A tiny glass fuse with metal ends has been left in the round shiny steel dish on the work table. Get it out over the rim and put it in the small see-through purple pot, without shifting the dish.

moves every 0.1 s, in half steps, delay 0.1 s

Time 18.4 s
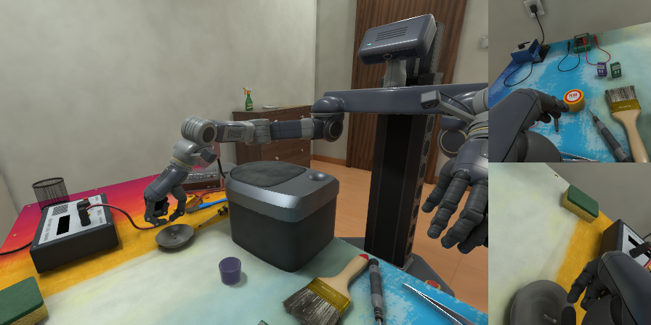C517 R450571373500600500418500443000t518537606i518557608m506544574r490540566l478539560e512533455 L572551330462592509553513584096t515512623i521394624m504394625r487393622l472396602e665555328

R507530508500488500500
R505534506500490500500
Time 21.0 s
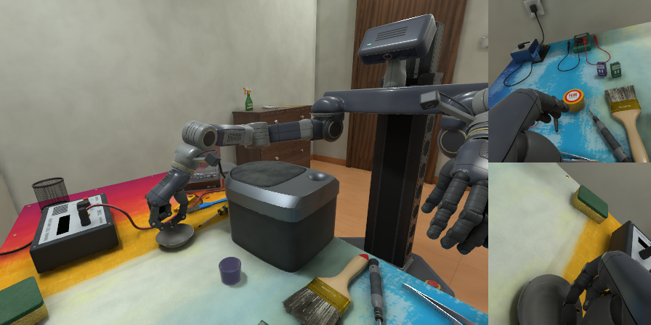C517 R451572374500600500422500438000t518539606i519555608m506544567r490541560l478540554e511535457 L571551330462592509553513584096t515512623i521394624m504394625r487393622l472396602e665555328

hold
hold
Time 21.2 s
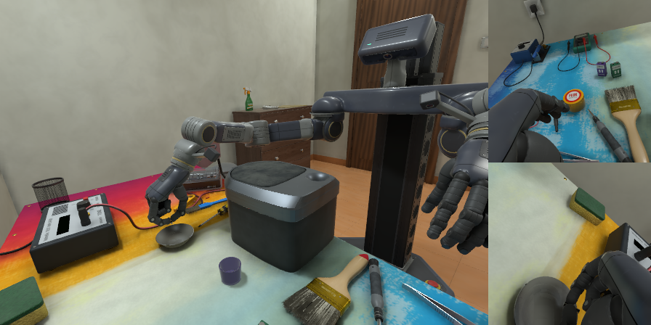C517 R451572374500600500422500438000t518539606i519555608m506544567r490541560l478540554e511535457 L571551330462592509553513584096t515512623i521394624m504394625r487393622l472396602e665555328

hold
R509492494495498496500
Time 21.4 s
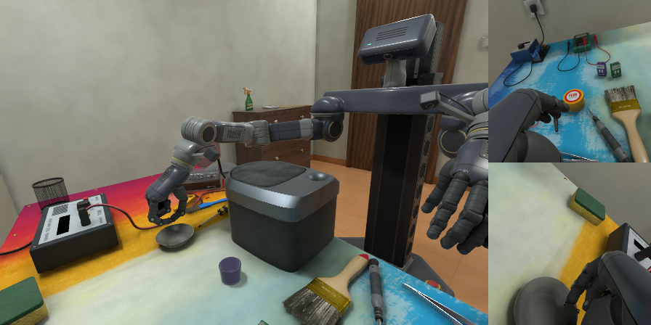C517 R451572374500600500422500438000t518539606i519555608m506544567r490541560l478540554e511535457 L571551330462592509553513584096t515512623i521394624m504394625r487393622l472396602e665555328

R517484487489496492500
R525480479484492485500e501496498
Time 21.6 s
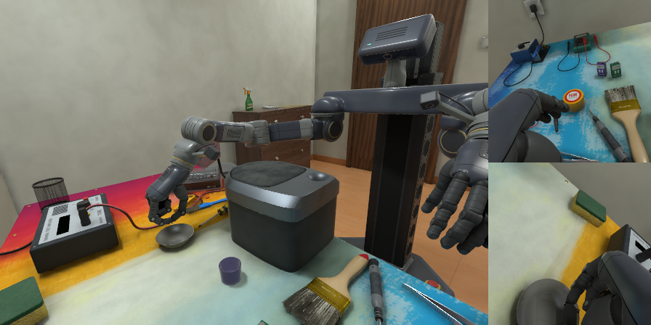C517 R454570371505600495423500436000t518539606i519555608m506544567r490541560l478540554e511535457 L571551330462592509553513584096t515512623i521394624m504394625r487393622l472396602e665555328

R532480474480490480500
R534482471477490478500
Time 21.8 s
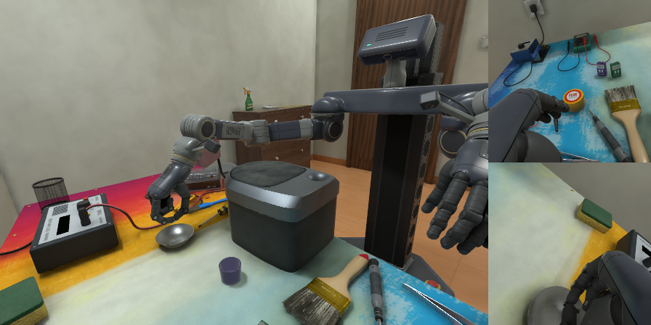C517 R458568367513598487426501433000t518539606i519555608m506544567r490541560l478540554e511534457 L571551330462592509553513584096t515512623i521394624m504394625r487393622l472396602e665555328

R535488469475490477500
R534492471475490477500
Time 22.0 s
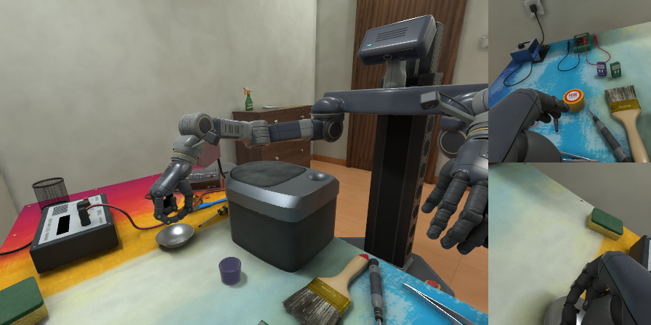C517 R462567364522595479429501430000t518539606i519555608m506544567r490541560l478540554e511536457 L571551330462592509553513584096t515512623i521394624m504394625r487393622l472396602e665555328

R534492471475488477500
R533496472475488477500
